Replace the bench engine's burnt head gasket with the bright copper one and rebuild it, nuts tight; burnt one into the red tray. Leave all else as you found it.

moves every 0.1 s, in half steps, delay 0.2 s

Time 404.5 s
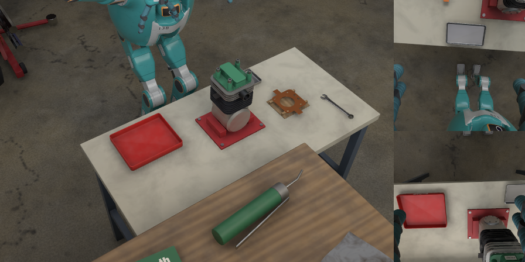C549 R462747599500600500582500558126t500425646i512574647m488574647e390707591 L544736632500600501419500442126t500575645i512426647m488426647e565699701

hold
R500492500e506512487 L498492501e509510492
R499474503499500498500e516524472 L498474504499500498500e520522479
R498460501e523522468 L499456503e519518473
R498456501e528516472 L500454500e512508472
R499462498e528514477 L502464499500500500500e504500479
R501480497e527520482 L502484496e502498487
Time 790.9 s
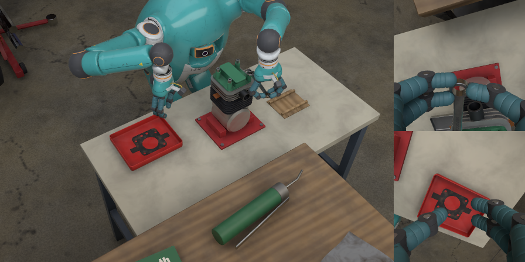C549 R473775515499600500456500410028t500477645i512522647m488522647e405742533 L559767522510600502405510470010t500515629i512489631m488487631e566729592

L497500506t500488493i500511494m500510495
Lt500494498i500507498m500505500
Lt500502506i500499504m500499506
Lt500501505
Lt500503503i500498502m500498503
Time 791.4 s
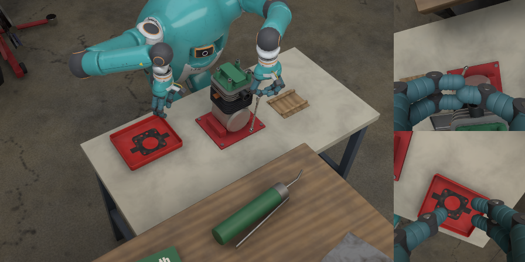C549 R473775515499600500456500410028t500477645i512522647m488522647e405742533 L559766524509600502405509470000t500505624i512498626m488497626e568728593

Lt500495498i500505498m500504498
Lt500490494i500509495m500508495
Lt500489493i500510494m500509494
L501504502500504500500t500493495i500506496m500506496
L506518503501516502500t500502499i500498499m500497499
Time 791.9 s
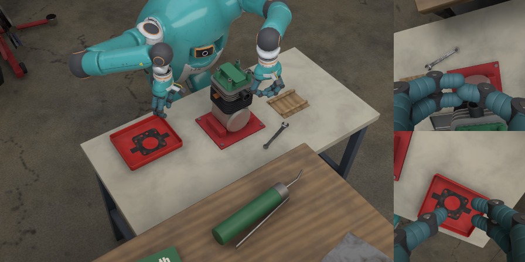C549 R473775515499600500456500410028t500477645i512522647m488522647e405742533 L559766524509600502405509470000t500505628i512498629m488498629e568728593

L512536505502530503500t500514502i500489500m500488500
L521558509503550505500t500518502i500484501m500484501
L525578511502568508500t500518503i500480502m500481502
L531600514503582510500
L530612515501584509500i500492501m500493501
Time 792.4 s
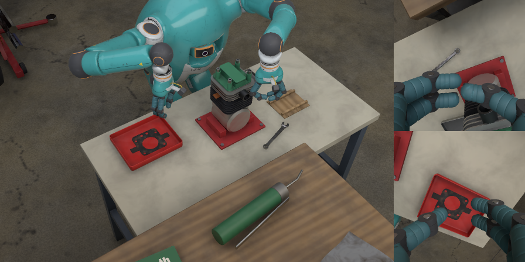C549 R473775515499600500456500410028t500477645i512522647m488522647e405742533 L561774525507600502401508491006t500514628i512491629m488490629e575731595

L524616514500570507500
L514618513500552504500m500499500
L506620510499530503500
L501616509499514503500
L499602505
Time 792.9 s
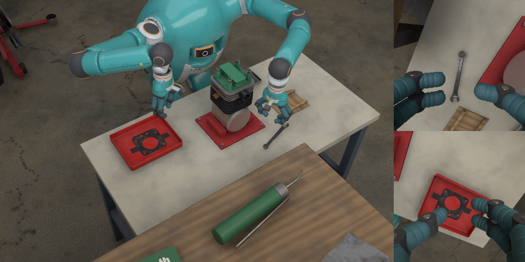C549 R473775515499600500456500410028t500477645i512522647m488522647e405742533 L567803529501600500416501554030t500525630i512477631m488478630e592748599

L498582504500500500500
L498558504
L497534502
L498516501
hold
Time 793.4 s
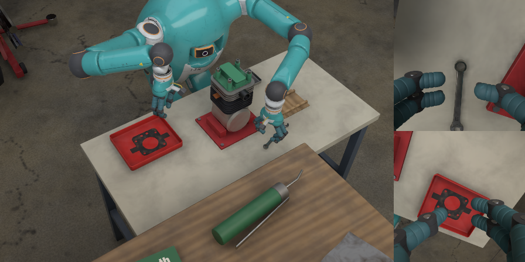C549 R473775515499600500456500410028t500477645i512522647m488522647e405742533 L567828530500600500420500559031t500525630i512477631m488477631e595761599

hold
L500512500498500497500t500497499i500502500m500502500
L501528497499500494500i500501500m500501500
L501540497499500494500t500495498i500504499m500503499
L501542497499500494500t500499500i500501500m500501500
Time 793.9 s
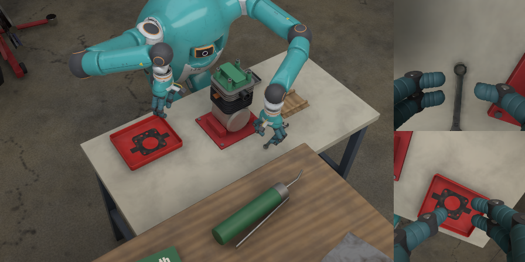C549 R473775515499600500456500410028t500477645i512522647m488522647e405742533 L567831531501600499419501559030t500524630i512477631m488477631e595762599

L500538500t500497499i500503499m500503499
L499528498t500501500i500501500m500501500
L500520500t500498499i500503499m500503499
L500516500t500501501i500499501m500500501
L500510500
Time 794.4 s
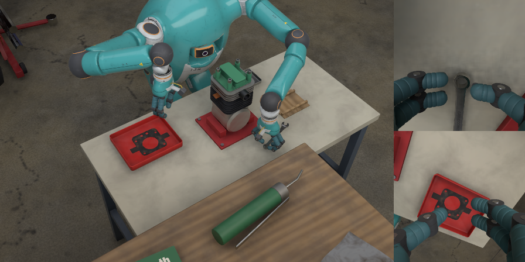C549 R473775515499600500456500410028t500477645i512522647m488522647e405742533 L567841530505600499420505559023t500520629i512481630m488480630e593767598

hold
hold
hold
L500502500
hold
L500504500
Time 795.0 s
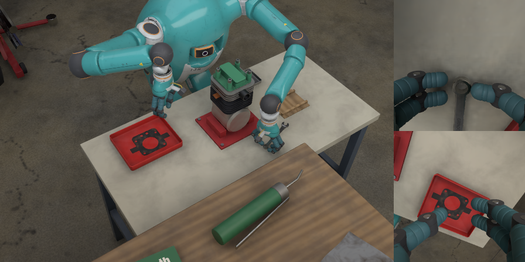C549 R473775515499600500456500410028t500477645i512522647m488522647e405742533 L567843530505600499420505559024t500521629i512480631m488480631e593768598

L500504500
hold
L500502500
L500502500t500495500i500505500m500505500
hold
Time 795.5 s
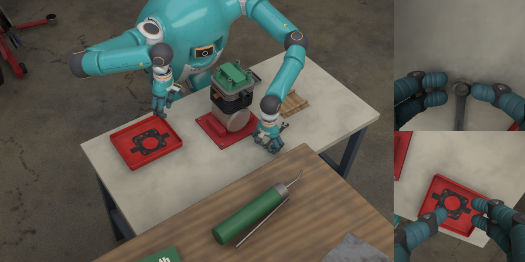C549 R473775515499600500456500410028t500477645i512522647m488522647e405742533 L567844530505600499420505559024t500521629i512480631m488480631e593769598

Li500506500m500505500
Lt500497500i500506500m500505500
Lt500497500i500505500m500505500
L500502500t500502500i500506500m500500499
L500504500t500501499i500501499m500501499
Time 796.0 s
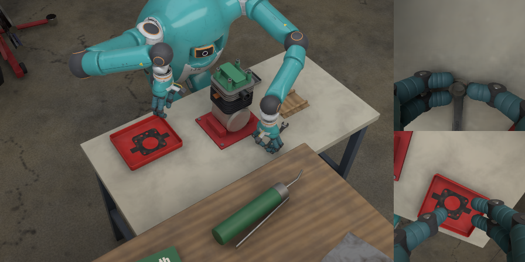C549 R473775515499600500456500410028t500477645i512522647m488522647e405742533 L567844530505600499420505559014t500516630i512486631m488485631e593769598

Lt500497498i500503498m500504498
L500504500t500492496i500504497m500507497
L500504500t500491496i500506497m500508497
Lt500493497i500505497m500506497
L500504500i500506497m500507497
